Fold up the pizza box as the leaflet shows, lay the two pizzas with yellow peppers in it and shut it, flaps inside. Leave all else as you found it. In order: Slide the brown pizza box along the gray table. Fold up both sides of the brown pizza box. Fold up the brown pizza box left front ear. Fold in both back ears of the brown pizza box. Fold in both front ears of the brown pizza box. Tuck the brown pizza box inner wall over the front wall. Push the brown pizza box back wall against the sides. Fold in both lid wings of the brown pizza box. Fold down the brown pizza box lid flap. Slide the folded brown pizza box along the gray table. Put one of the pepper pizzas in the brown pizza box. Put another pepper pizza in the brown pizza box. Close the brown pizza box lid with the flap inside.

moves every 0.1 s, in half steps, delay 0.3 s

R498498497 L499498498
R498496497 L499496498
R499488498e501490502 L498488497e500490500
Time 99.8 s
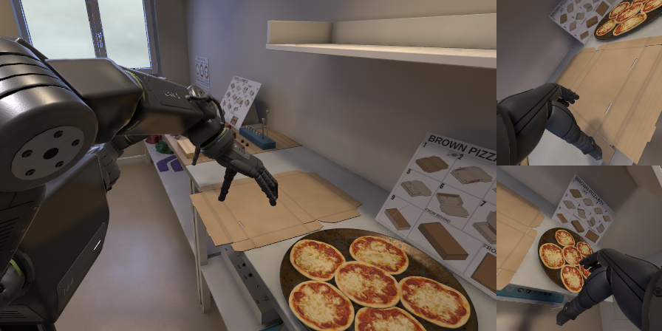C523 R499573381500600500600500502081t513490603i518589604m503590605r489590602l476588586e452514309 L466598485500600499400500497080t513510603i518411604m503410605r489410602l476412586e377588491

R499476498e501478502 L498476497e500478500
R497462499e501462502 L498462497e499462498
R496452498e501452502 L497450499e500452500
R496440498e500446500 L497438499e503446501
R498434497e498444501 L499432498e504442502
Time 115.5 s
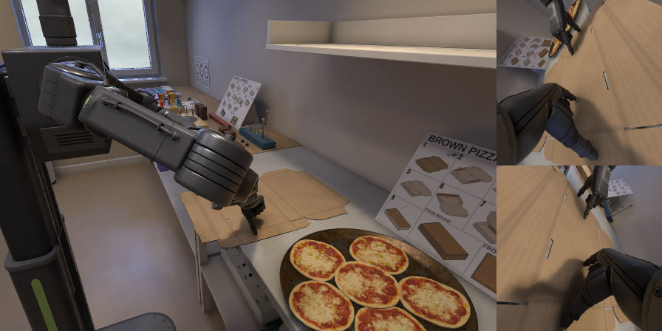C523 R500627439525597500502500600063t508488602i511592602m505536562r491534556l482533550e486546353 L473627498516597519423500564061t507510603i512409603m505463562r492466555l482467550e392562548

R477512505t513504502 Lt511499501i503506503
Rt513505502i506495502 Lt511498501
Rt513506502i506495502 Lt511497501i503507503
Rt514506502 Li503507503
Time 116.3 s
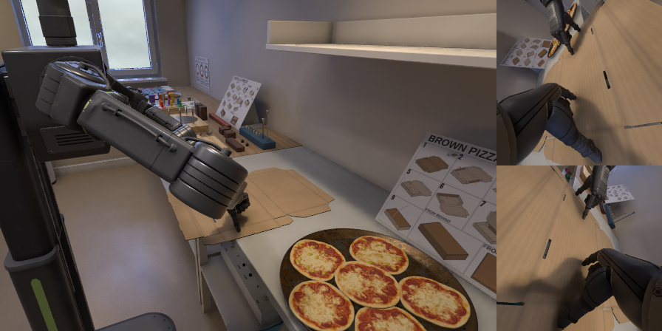C523 R492627442525597500502499600064t510487602i512591603m505536562r491534556l482533550e485549353 L465627500516597519423500564065t511513602i512408603m505463562r492466555l482467550e384560550

R492480498t503511502i501487498 L494478502t502489502i500513501
R492468488503504501500t501514497i500487497 L487468509498494497500t501486498i500513497
R497474466512514499500i500487490 L474472519492486488500t500489495i500512492
R499488443521522498500t499510489i499496494 L461486528488480482500t499490489i500509487
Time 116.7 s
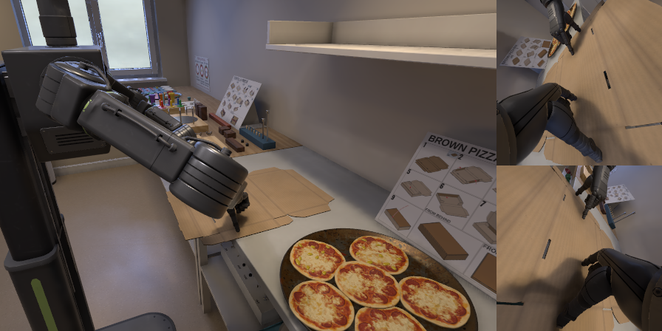C523 R492626442525597500502499600061t512489603i513589603m505536562r491534556l482533550e485549353 L464626500515597519423500564061t512512603i513412604m505463562r492466555l482467550e384560550

R497500430527526497500t500505493i500496494 L450498533486476478500t499494492i500503494
R497504427527528494500t500505493i500497495 L448504534486474476500t499496493i500503494
R500506428527528494500t500504499i500496499 L448506537486474476500t500496498i500503499
R501512440524524496500t501516498i502485497m500500498r500500498l501500498 L456512531488478479500t501486499i502515496m500500498r500500498l500500498
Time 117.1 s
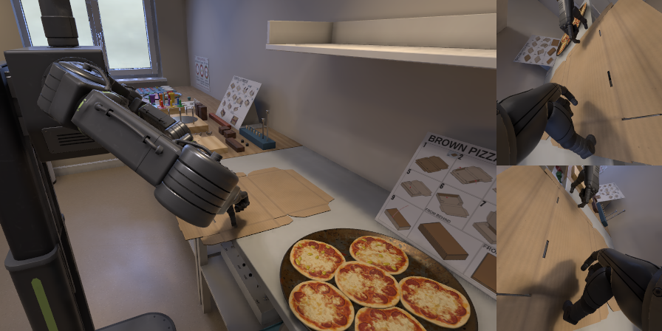C523 R492623435525596507512490599036t513506596i513573596m505536562r491534556l482533550e478549342 L459623505522596515417510555035t513494596i513429594m505463562r492466555l482467550e373557552

R498522461518514498500t500501498i500500499m501500500r500499500l501500500 L472524519492486484500t500499498i500500499m500501500r499500500l500500499
R498534482512506497500t500505500i501494498m500500499r500500499l501500499 L486534507495494489500m500500501
R498540497509502496500t500493498i499508499m500500501r500500501l500500501e485528503 L496540501496498491500m500500501r500500501l500500501
R496536508508500497500e492530510 L503536491496500493500t500503499
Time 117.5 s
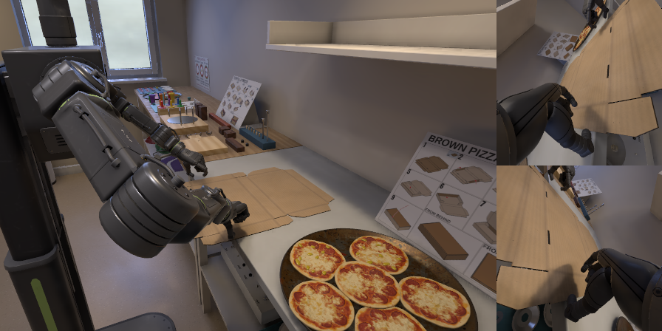C523 R492624425529594516525477594023t513514594i514563593m505536561r491534555l482533550e468550333 L452624510531594511413524544024t513487593i514437592m505463561r492466555l482467549e362556551

R486520526t500496498 L510522472
R481506537498500501500 L515508461501500502500e526524492
R487498530489500502500 L513498470507500510500
R492496517482500505500 L508494483509500518500
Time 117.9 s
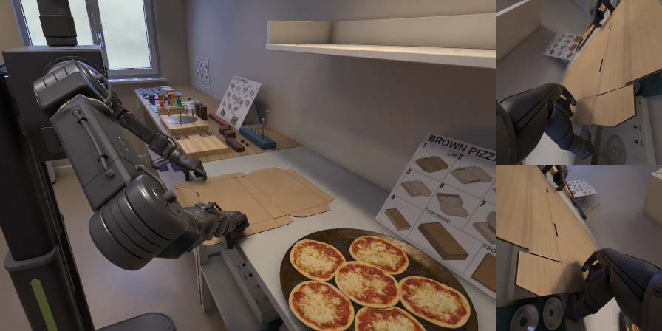C523 R491631426531593521526471592031t513509591i513569591m505536562r491534556l482533550e465556333 L453630509536593509414529541032t513491591i513430592m505463562r492466555l482467550e358563547

R497494509477500505500 L503494491510500522500
R496492508471500507500i500500501 L502492492512500526500
R496490508465500509500 L502490492514500532500t503498500
R494488509460500512500t503501500 L503488491517500537500
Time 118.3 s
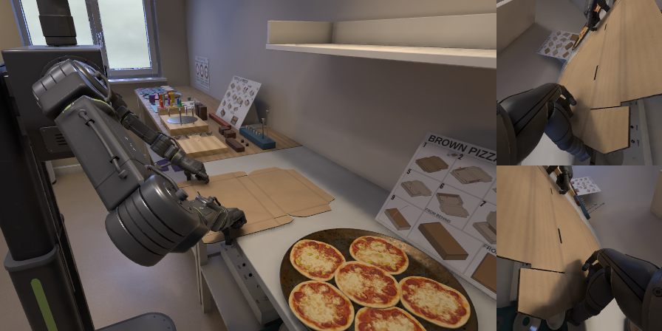C523 R490630429529594515526477594033t511508591i513570591m505536562r491534556l482533550e468556336 L454630505530594512412523542033t511492591i513430591m505463562r492466555l482467550e363563547

R492488510456500513500 L504488488519500540500t503497500i500501501
R492488513456500513500t504502499i500500501 L504488485520500542500t503497499
R490488514457500512500 L503488483518500541500
R488488515463500510500 L504486481516500535500
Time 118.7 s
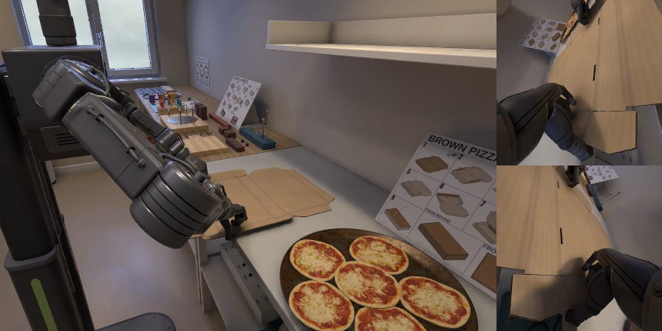C523 R490629429525597497527496596033t511508591i513570591m505536562r491534556l482533550e474553341 L454629505514597520410504543033t511492592i513430591m505463562r492466555l482467550e370561550

R487486516474500508500t503502499i500501501 L505484478511500524500t503498499
R486484519 L506484477507500514500i500499501
R486484522492502503500 L507484474t503498499
R489488524492500503500t503502499 L510488479504500507500i500499500
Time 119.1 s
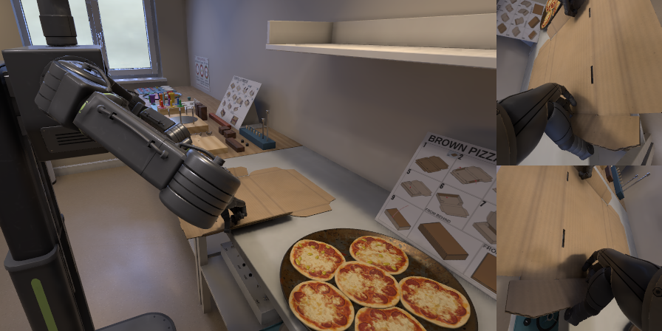C523 R489627430518595475526520595032t513508591i513569591m505536562r491534556l482533550e482552349 L454627504493595530412480543031t512491591i513431592m505463562r492466555l482467550e381563549

R503492527489500502500i500500499 L520492487504500509500
R520496530489500502500t503502499 L533496502505498511500i500500499
R540500536488500503500 L548498514505498511500
R551500538488500503500 L555500521506498513500t503498498
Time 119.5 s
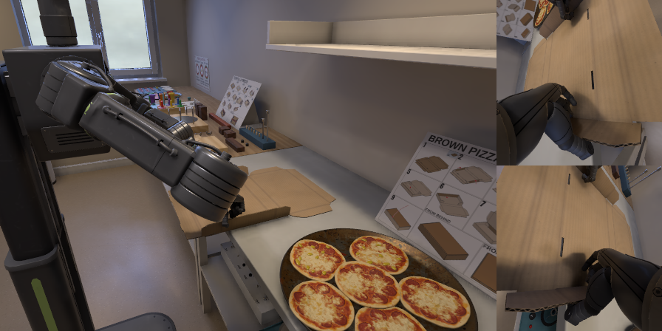C523 R487625433517594470526526593032t512509591i513570592m505536562r491534556l482533550e484552354 L456625501489594532413475542032t512491592i513430592m505463562r492466555l482467550e386564548

R553500537483500504500 L554500524508498516500
R543502532479500504500 L545502521510500519500e567490485
R529504522473500506500e523490571 L530504513512500526500e572482486
R514504517473500506500 L519504504511500524500i500499501e568478486
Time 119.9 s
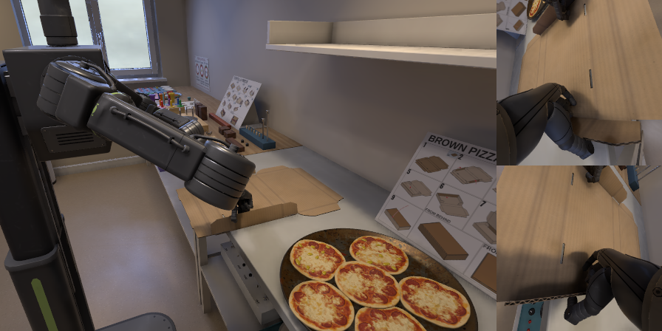C523 R494625439515592463525533591032t513509591i513570591m505536562r491534556l482533550e488552362 L463625504482592535415467541031t513491591i513430591m505463562r492466555l482467550e394565546

R503502515i500501501 L511500495509500518500e554482488
R497502517492500503500t500502499 L510502486504500507500t499500498e537488490
R491504523503500501500i499504502 L510504479500500500500i499496502e524492493
R488506525509500499500i499506502 L512504475496500493500t498500498i499494502e514496496
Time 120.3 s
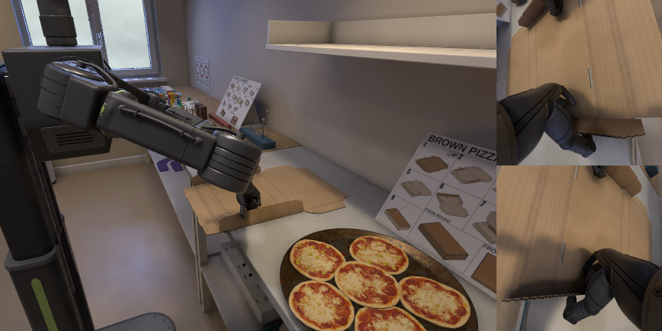C523 R499626442512586451523546586030t514509591i513567590m505536562r491534556l482533550e491550372 L468626506471587540419455538029t515490591i513433590m505463562r492466555l482467550e404563543

R488508525514500496500t500502498i499507502 L512506475492500488500t498500499i499493502e503502498
R489508524518500495500i499508502 L512508478492500484500i499492502
R492508520521500496500i499508502 L510508479491500482500t499500499i499492502
R492510520521500496500i499509502 L508510483490500481500t499499499i499491502
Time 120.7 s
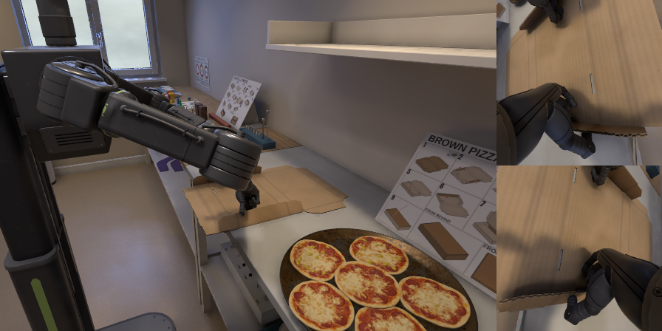C523 R498626445512587452524544587030t513509591i513566591m505536562r491534556l482533550e492551376 L470626503472587540419456538029t514491591i513434591m505463562r492466555l482467550e408561543

R492512517520500494500t504504498 L507510486491500482500
R493512514517500496500t505505498 L506510491493500486500t501498499i499492501
Rt507506497 Li499492501
Rt509508497 Lt503497499
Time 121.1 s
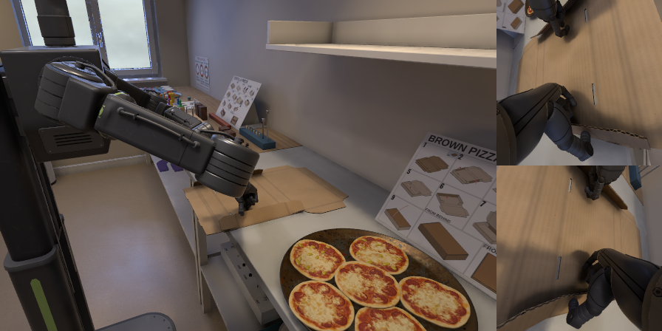C523 R497626448516592464525531592036t508505592i512571592m505536562r491534556l482533550e490553373 L472626500484592534414470541032t511492591i513431592m505463562r492466555l482467550e405562543

Rt510508497i500502500
Rt511509497i500501500 Lt504497499
Rt511509496 Lt505496499
Rt512509496i500499500
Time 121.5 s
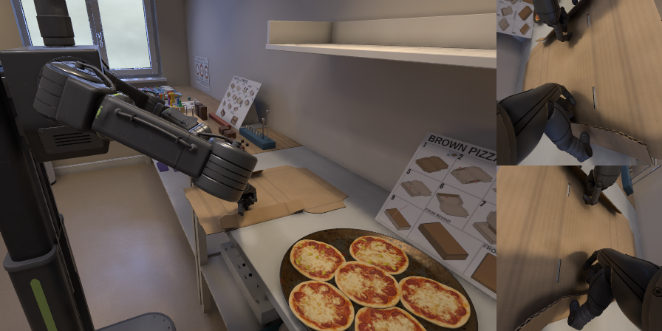C523 R497626448517593468525528593036t507506592i512573592m505536562r491534556l482533550e490553371 L472626499487593533413473541034t510493591i512429592m505463562r492466555l482467550e404563544

Rt512509495 Lt506496498i500495501
Rt513510495i501498499
R499506510506502498500i500497499 L499502503498500497500t507495498
R503488501518502495500t513510494 L496484512491500487500i500496501
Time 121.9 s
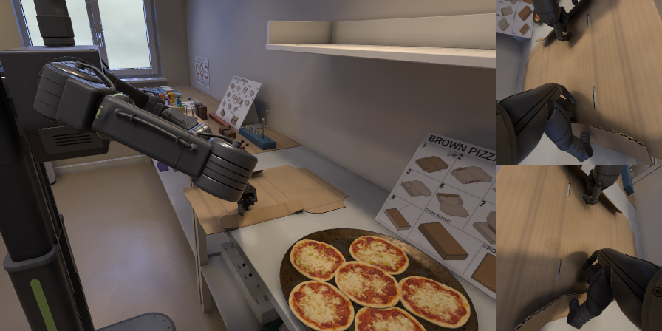C523 R497626448517593467525528593035t508507592i512573592m505536562r491534556l482533550e490553371 L472626499487593533413473541034t510492591i512429592m505463562r492466555l482467550e404563544

R508468490531502492500t513509494 L491462523486498476500
R513450470538502489500 L484444537483498468500t507496498i500503500
R520444458537496490500t506500497 L481440544485504467500i500505499
R535456470524482493500t500497499 L501456545489518476500t501500499
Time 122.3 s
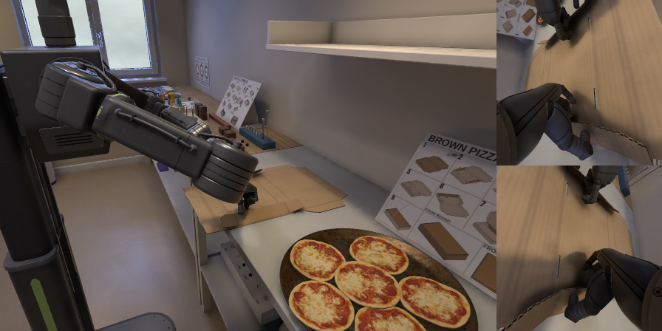C523 R498625448518594472525523594027t515514590i513570591m505536562r491534556l482533550e490553370 L472625500491595531412478542033t512490591i512425593m505463562r492466555l482467550e402562545

R550476493513468498500t495493502 L529476541494532487500t498502500
R565490515504460499500t491491503 L554492541498540497500t496504501
R572496522503458501500t493492503e530450535 L564496542497542499500t496504501
R570494523503456501500t494495501e533448546 L563494540497542499500
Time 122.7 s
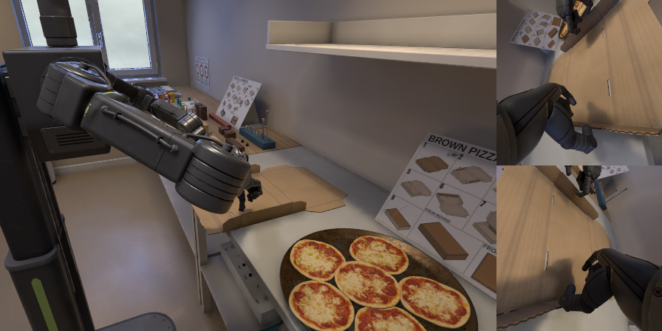C523 R503617444523597492517504598024t522517588i513570591m505536562r491534556l482533550e486547355 L472616508509597523414497550028t517487590i513430592m505463562r492466555l482467550e390555552

R568492520502456499500t497498501 L560492540499544498500
R565490519502456499500 L559492538501544497500
R567492521502458499500 L559492538501544497500
R568494522502456499500 L560494537499544498500
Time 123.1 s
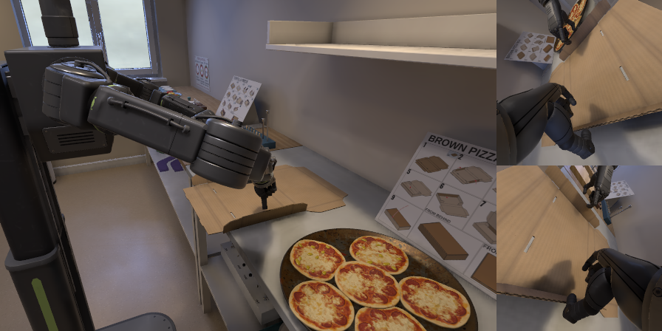C523 R514617448523597498495503600031t514509591i513570591m505536562r491534556l482533550e490541359 L483616514513597519427497568032t513491591i513430592m505463562r492466555l482467550e395551553

R566496523502456499500 L562496536499544498500
R565498522503454501500 L562498536499546498500
R564500520503454501500 L560500537499546498500
R564506520502456499500 L558506536499546498500
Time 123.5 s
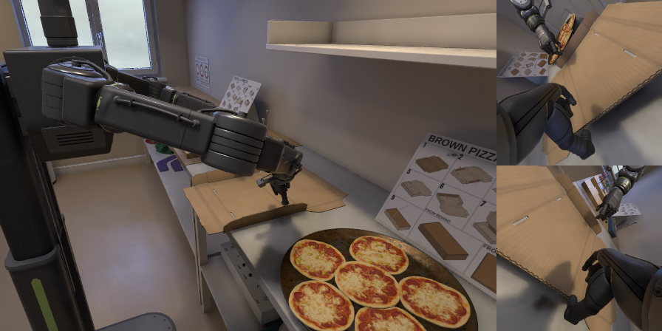C523 R526615451524597504470503595031t513509591i513570591m505536562r491534556l482533550e493540367 L493615521518597514447497585032t513491591i513430592m505463562r492466555l482467550e404549550

R553510518502460499500 L549510530499540498500
R532510512502474499500 L531508518501526497500
hold
hold
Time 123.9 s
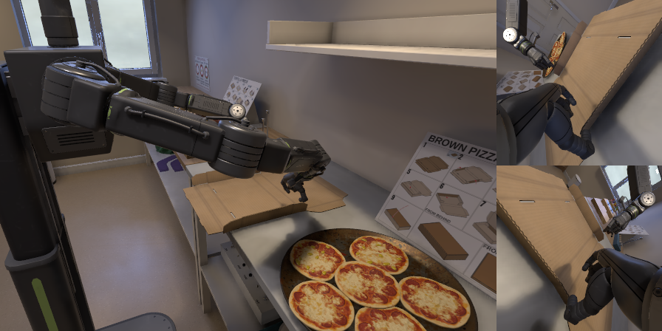C523 R539616456520597512443502582031t513509591i513570591m505536562r491534556l482533550e494548386 L505616528522597507474499597032t513491591i513430592m505463562r492466555l482467550e421553539

hold
hold
L497500499
hold
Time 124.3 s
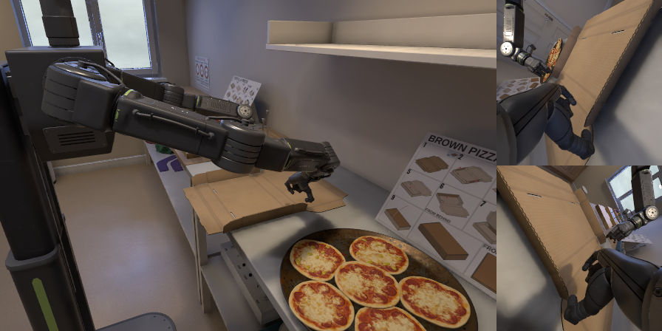C523 R541617457520597514439501579031t513509591i513570591m505536562r491534556l482533550e493549391 L507617529524597506480499598032t513491591i513430592m505463562r492466555l482467550e425553536

R496498498
L496500498
R495496496
hold
